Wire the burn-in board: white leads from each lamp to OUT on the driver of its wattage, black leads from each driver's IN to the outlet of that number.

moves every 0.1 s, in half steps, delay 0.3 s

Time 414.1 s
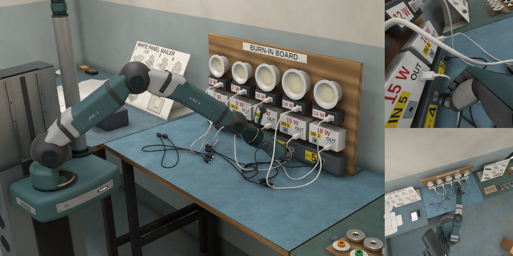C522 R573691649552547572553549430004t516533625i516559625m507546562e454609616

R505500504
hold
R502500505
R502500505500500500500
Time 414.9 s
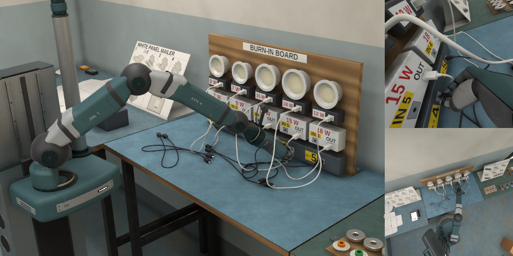C522 R574691650552546572552549430004t516533625i516559625m507546562e454611617

Rt500513496i502488496
Ri502487496
Rt501513496
hold
Rt501514495i502486495
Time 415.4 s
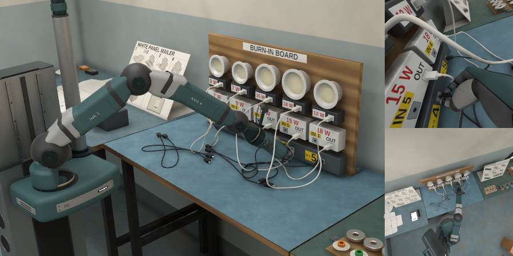C522 R574691650552546572552549430004t516534624i516559625m507546562e454611617

Rt501516494i503484494
Rt502520493i504480492m500499501
R500500504t503526489i505474488
R502500507500498500500t503529488i504471486
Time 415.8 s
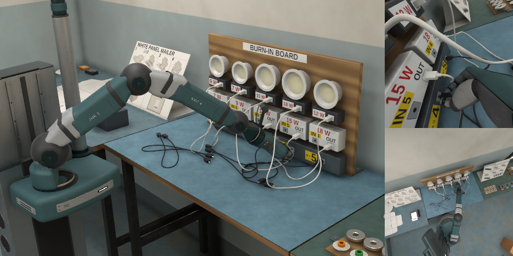C522 R574691650552546572552549430004t516534624i516559625m507546562e454611617

R503500510t503530487i504470485
R505502510
R508502514
R513502518500498500500
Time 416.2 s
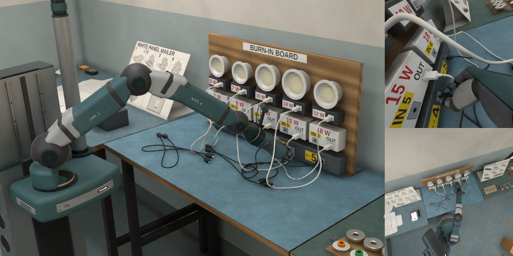C522 R574691650552546572552549430002t515535624i517559625m507545563e455611617

R513502518
R510500519
R510502519501498498500
R508502520
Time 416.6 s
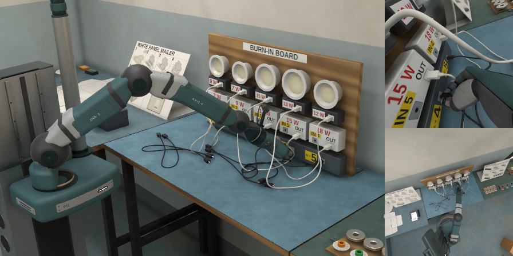C522 R575691651551547572553549431002t514535624i516559625m507545563e455612617

R508500518
R510502519
R510502519
R509502521
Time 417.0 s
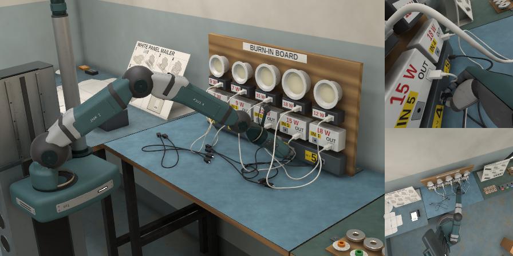C522 R576691652551546572553549431001t513536624i516560625m507545563e456613618

R508502518
R508502518
hold
hold
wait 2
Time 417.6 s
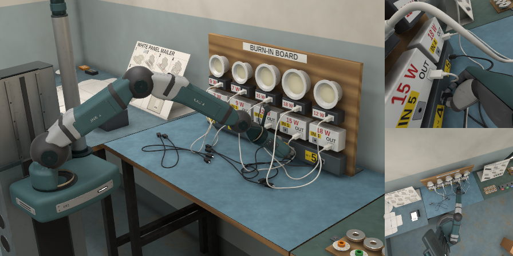C522 R576691652551546572553549431001t512536624i516560625m507545563e456614618

hold
R506502513t506526489i505472487
R504500508t505512495i503485494m500500502
R501500503t503496500i500502499m500499508
R500498500500500500500t502490501i499507500m500499506
R496494494t502490501i499508500
R490490488500502500500i499507500m500500502
R480484478t500498500i499505500
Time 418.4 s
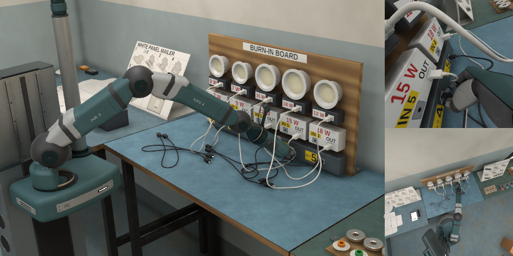C522 R576691652551546572553549431004t514534623i516562625m507544568e456613618

R472478477500502500500m500500502
R463478497500500500500i500499500m499500502
R457480525500496500500m499500502
R454482545500492500500i500498500m500500502
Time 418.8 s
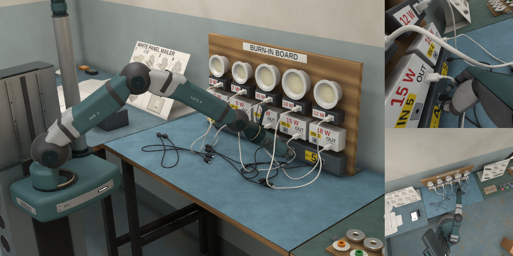C522 R574689649552547572552549430016t515526624i515570625m507543571e454610617

R453476547500492500500i500498500m500500502
R460450539500492500500
R471418526
R481394512
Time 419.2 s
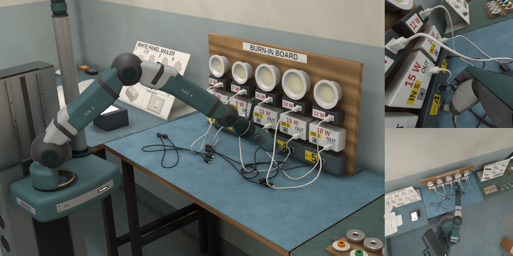C522 R566685652551546573554549432015t515526624i515569625m506543573e448603617

R488384504
R494380500
R492382493497500501500
R476394468492496499500
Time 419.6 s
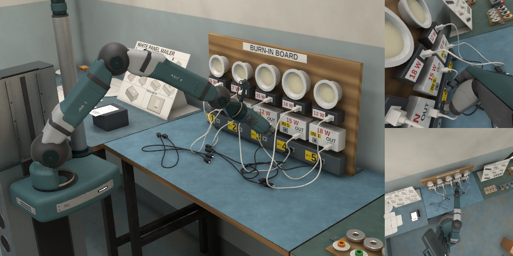C522 R559667658548546575557549434014t515526624i515568625m506543574e440595617

R456412439484494496500
R437452411475490493500
R430492391469488493500
R432528383462486494500
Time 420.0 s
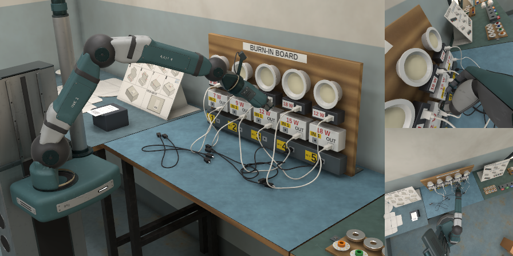C522 R556645653547549574558546433014t515526624i515568625m506543574e430587614

R441550384459484495500
R457574392457482495500
R472596404456480497500
R491614422460480498500
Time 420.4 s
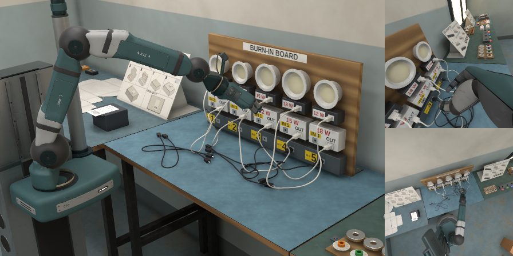C522 R542644631544562565566527430014t515526624i515568625m506543574e416579607

R503628439466482500500
R512638462478488501500
R516632480
R512586492498500499500
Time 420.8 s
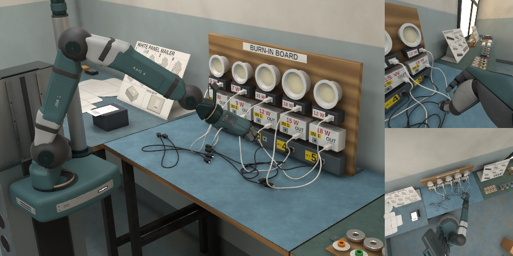C522 R537662614539576552575507434014t515526624i515568625m506543574e416579603

R504532495
hold
hold
hold
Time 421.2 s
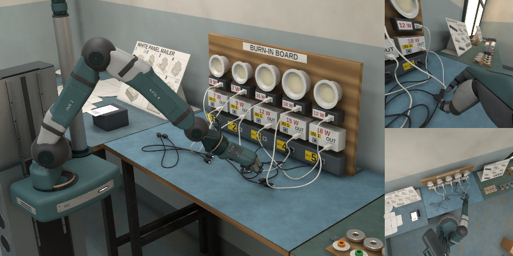C522 R540687609536581546578500438014t515526624i515568625m506543574e431587602

hold
hold
R512518513495494502500
R524534528492488505500
R534542534492486505500
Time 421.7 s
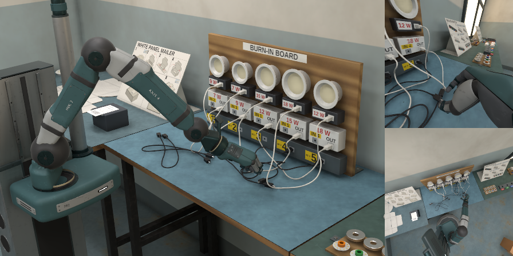C522 R540687609537581546578500437014t515526624i515568625m506543574e431587602

R538536531494488504500
R538530523
R536524518499496502500
R522522510
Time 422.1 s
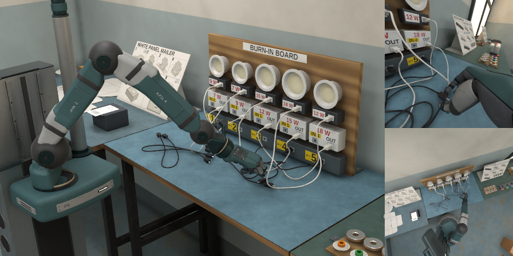C522 R543692613532583545581500442014t515526624i515568625m506543574e437591603

R509520503
R506514496
R508506490501502498500
R503504486
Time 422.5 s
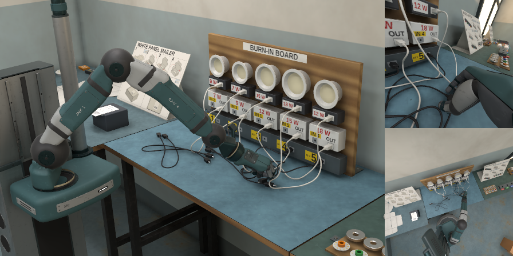C522 R550698617528585544584500446014t515526624i515567625m506543574e444597604

R497504484500502500500
R492502482500502500500t498502500
R489502483500504500500
R489502490t497501500i499501501
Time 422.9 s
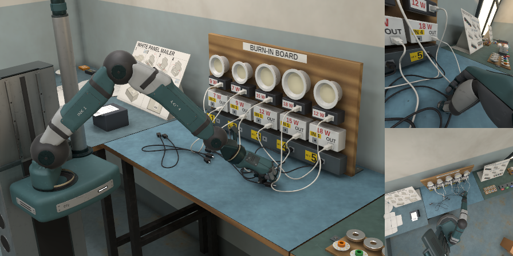C522 R552699616529585544584500445015t517525625i515567625m506543574e445598604

R489502494
R492502497t497500500
R496504499499500502500
R498504499t498499500i500500499
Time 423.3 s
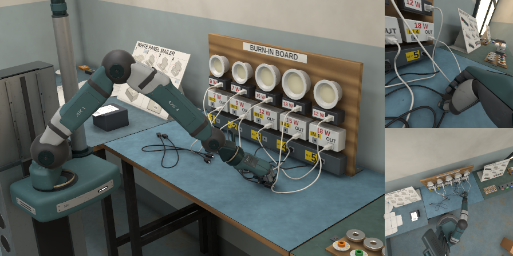C522 R550699614530585544583500444013t516527624i515568625m506543574e444597603

Ri500499499
hold
Rt498498500
hold
Rt498497500
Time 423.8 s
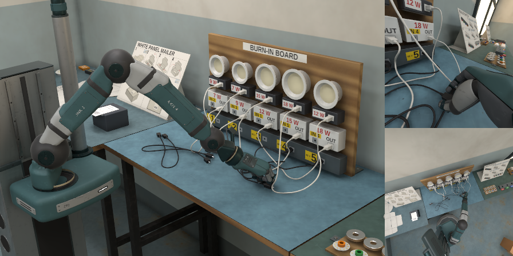C522 R549699613530585544583500444013t515527624i515568625m506543574e444596603

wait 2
R494500498
R490498498t497497501
Rt498497501
hold
Rt499498500
hold
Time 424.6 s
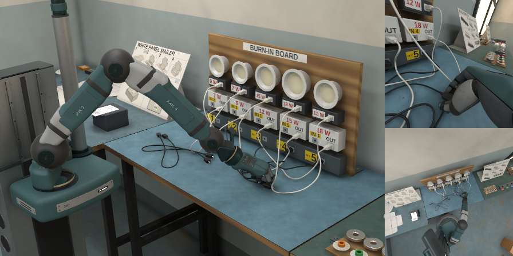C522 R549699613530585544583500444014t515526624i515567625m506543574e443596603

Rt500505500i500496500
Rt501506500
Rt501506500i500495500
Rt500506500i500495500
Rt500505500i500495500
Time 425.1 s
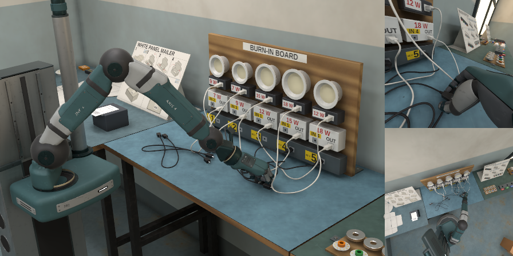C522 R548699613530585544583500444015t514525625i515567625m506543574e443596603

Rt500505500i501495500
Rt500504499
Rt500509497i501491497m500500498
R498498499t501512497i502489497m500500497
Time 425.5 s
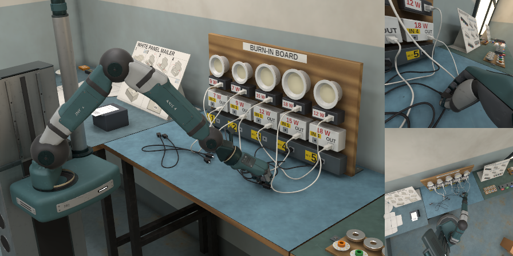C522 R548699613530585544583500444006t515532625i515562626m506543574e443596603

R491484495t501508498i501492498m500500497
R485466488500502500500m500500497
R482458485m500500497
R481460487500502500500m500500497
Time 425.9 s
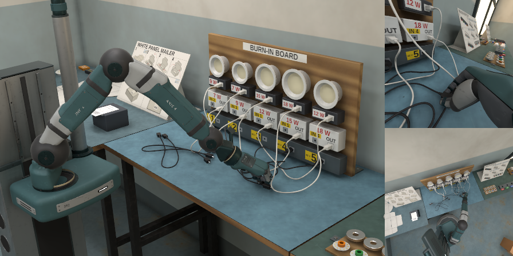C522 R548699613530585544583500444003t515533625i516560626m506543573e443596603

R488474491500502500500
Rm500500497
hold
hold
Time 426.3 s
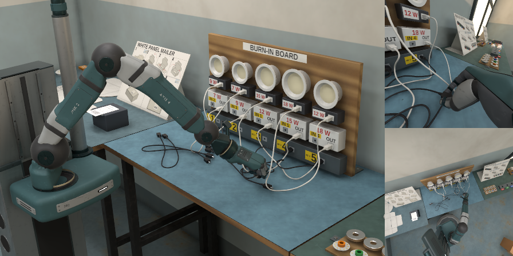C522 R545692611530585543582500443003t515534625i516561626m506544569e437591602

R494454500
R487410500
R475392497496496500500
R463416491490492505500
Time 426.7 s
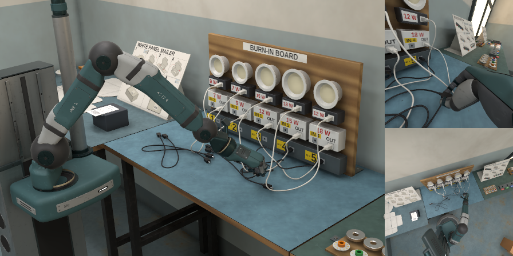C522 R544690610531585543582500442003t515534625i516561626m506544566e436590602

R446476484483486511500
R430536481478480513500t500509498i501491497m500501500
R423572478474478514500t500507498i501492498m500501499
R421574477474476514500i501493498
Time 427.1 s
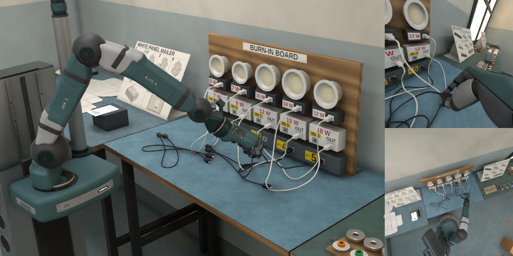C522 R541674610530586542583499444003t515534625i516561626m506544566e424583602

R420568479475478514500t501507498m500500501
R427566477480480514500i501492498
R451558476486488510500
R477550476492494505500i501493498
